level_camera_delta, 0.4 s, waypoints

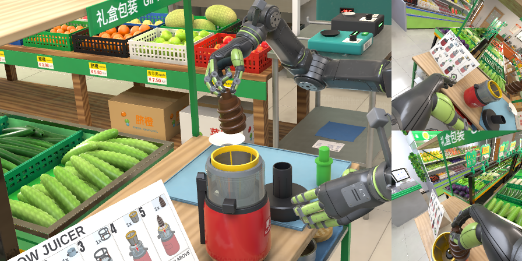R 46 495 1378, 2 71 -70, -100 1 -2, 12, tips 15 36 124, 23 59 124, 5 68 126, -10 43 55, -22 42 50. L 202 558 992, -8 45 89, 91 -32 24, 96, tips 15 12 123, 21 -106 124, 4 -106 125, -13 -107 122, -28 -104 102. Base. Camera 905, -2 40 92, 100 6 0

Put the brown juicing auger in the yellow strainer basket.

R505519433500484500488t502518494i499496499m500484493r500499500l501499500 L500500499t500500500i500500500m500500500 B500500500
